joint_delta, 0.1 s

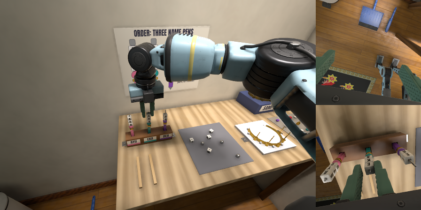R joints 140 20 -103 77 108 -88 57, 588 -105 154, -1 -1 -100, -5 -100 1, 21. L joints -1 125 42 98 119 -89 30, 489 381 245, 0 0 -100, 0 -100 0, 110. Torso joints 328. Base. Head -18 36. Camera 223 -27 464, 77 -25 -59, -31 -95 0

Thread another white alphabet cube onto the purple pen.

R508516504544501501528500 L501499500501500500501500
